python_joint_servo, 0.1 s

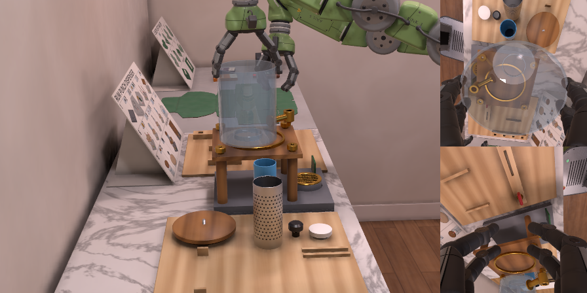R joints 9 31 51 33 85 -151 -108, 641 -195 239, 5 34 -94, -99 15 0, 39, tips 18 -27 146, 18 28 146, -18 27 146, -18 -27 146. L joints -8 66 36 15 69 -159 -86, 680 116 362, 0 1 -100, 96 30 0, 126, tips 19 74 145, 18 -73 146, -18 -72 147, -18 72 146. Torso joints 823. Base. Camera 483 1518 697, 18 -92 -35, -98 -17 -4
right.servo_j([0.151, 0.545, 0.893, 0.580, 1.477, -2.632, -1.892])
right.gripper.move(0.039)
right.move_thumb(0.018, -0.027, 0.146)
right.move_index(0.018, 0.028, 0.146)
right.move_middle(-0.018, 0.027, 0.146)
right.move_ring(-0.018, -0.027, 0.146)
left.servo_j([-0.137, 1.155, 0.622, 0.265, 1.205, -2.771, -1.496])
left.gripper.move(0.126)
left.move_thumb(0.019, 0.074, 0.145)
left.move_index(0.018, -0.073, 0.146)
left.move_middle(-0.018, -0.072, 0.147)
left.move_ring(-0.018, 0.072, 0.146)
torso.move(0.823)
base.move(0.000, 0.000, 0.000)

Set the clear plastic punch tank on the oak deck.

right.servo_j([0.151, 0.542, 0.891, 0.585, 1.476, -2.630, -1.895])
right.move_thumb(0.018, -0.028, 0.146)
left.servo_j([-0.204, 1.189, 0.548, 0.292, 1.186, -2.739, -1.777])
left.gripper.move(0.116)
left.move_thumb(0.017, 0.045, 0.151)
left.move_index(0.020, -0.024, 0.151)
left.move_middle(-0.016, -0.025, 0.152)
left.move_ring(-0.016, 0.024, 0.151)
torso.move(0.824)
